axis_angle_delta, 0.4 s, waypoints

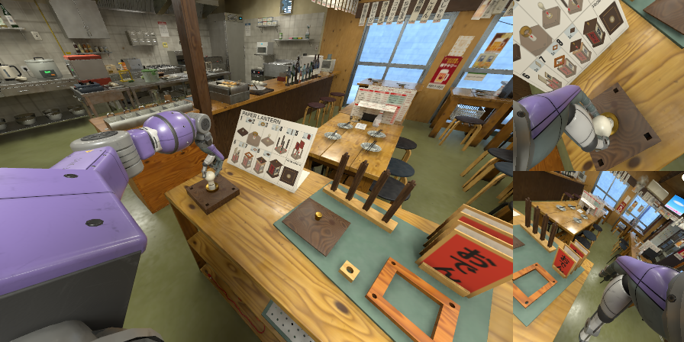R 420 -360 355, 0 0 -100, 100 0 0, 96, tips 15 -12 123, 21 106 124, 4 106 125, -13 107 122. L 436 566 110, -46 4 -88, -88 7 47, 23, tips 15 -19 124, 15 -70 125, 6 -44 63, -10 -42 56. Base. Head 40 37. Camera 132 56 555, 61 51 -60, 65 -76 0

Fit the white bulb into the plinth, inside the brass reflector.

right position: 0.0 0.0 0.0
left position: -0.2 -0.4 0.0; rotation: 0.00 0.01 -1.00 52.7; gripper: 0.8; thumb: 0.1 -1.6 -0.3; index: 0.2 1.4 -0.3; middle: 0.0 0.0 0.0; ring: 0.0 0.0 0.0
base: 0.0 0.0 0.0
head: 0.1 -0.1
